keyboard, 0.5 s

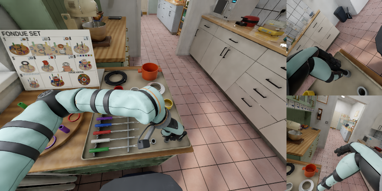R 189 -71 222, -45 84 31, 23 -22 95, 81, tips 13 -10 103, 18 89 104, 3 90 105. L 105 365 116, 0 100 0, -100 0 5, 7, tips 13 -27 104, 21 -47 106, 6 -47 105. Base. Head -6 36. Camera 426, 2 76 65, 100 -2 0

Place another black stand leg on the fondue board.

L> x7 thumb 1 -9 -4 index -1 2 -1 middle -1 3 -3
